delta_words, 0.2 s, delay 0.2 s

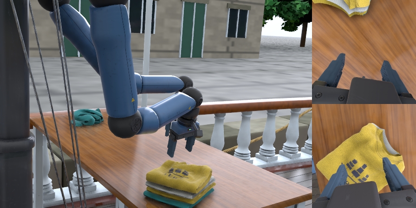R 114 444 1370, -10 95 30, 81 -10 58, 77. L 117 453 1604, -7 99 -8, -95 -5 32, 78. Base. Camera 612, 1 20 98, 100 -6 0

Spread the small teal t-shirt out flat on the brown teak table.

R left 24 up 1 near 1 tipaway 3 cw 5 tipleft 2 L right 8 down 1 away 34 tipnear 1 cw 16 tipleft 1 close 3 B500500500
